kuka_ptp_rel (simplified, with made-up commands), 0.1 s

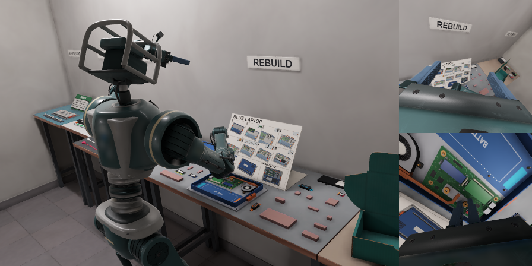R joints 48 -8 -50 58 -150 97 174, 497 40 38, -1 -1 -100, -79 61 0, 12. L joints 91 50 -34 124 -98 81 43, 425 134 583, 74 -56 -37, -57 -82 11, 110. Torso joints 450. Base. Camera -556 -1039 811, 61 71 -34, 73 -68 -11

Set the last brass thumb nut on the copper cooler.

R: PTP_REL {A1 -0.14, A2 -0.15, A3 0.29, A4 -0.10, A5 -0.42, A6 0.10, A7 0.03}
R: GRIP(27.0)
